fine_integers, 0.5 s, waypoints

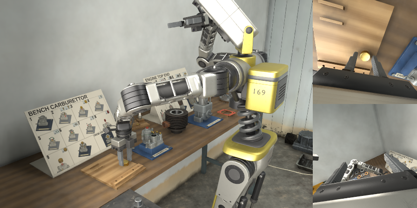R 294 82 1421, 27 96 -7, 95 -27 -15, 110. L 401 345 852, 0 0 -100, 1 -100 0, 42. Base. Camera -371 1106 1482, 58 -75 -33, -79 -61 -2
29385,8228,142130,-15186,-9822,-12561,11000,40051,34546,85200,-31387,-101,-31,4173,0,0,0

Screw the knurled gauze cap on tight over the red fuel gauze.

29381,8227,142129,-15184,-9821,-12560,11000,40030,34568,85196,-31388,-107,-38,0,9,-8,-3
